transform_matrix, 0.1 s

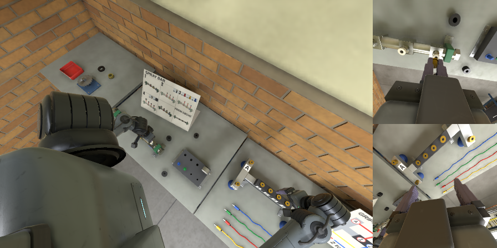R 562 -151 311, 0 0 -100, 0 -100 0, 94. L 88 414 147, 0 0 -100, 47 -88 0, 13. Base. Camera 183 55 1047, 15 37 -91, 92 -38 0
right matrix: 1.000 0.000 0.000 0.562 0.000 -1.000 0.001 -0.151 0.000 -0.001 -1.000 0.311; gripper: 0.094
left matrix: 0.880 0.475 0.003 0.088 0.475 -0.880 -0.001 0.414 0.002 0.003 -1.000 0.147; gripper: 0.013
base: 0.000 0.000 0.000

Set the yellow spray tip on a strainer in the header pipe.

right matrix: 1.000 0.000 0.000 0.562 0.000 -1.000 0.000 -0.151 0.000 0.000 -1.000 0.311
left matrix: 0.879 0.476 0.000 0.061 0.476 -0.879 -0.001 0.463 -0.001 0.001 -1.000 0.148; gripper: 0.007
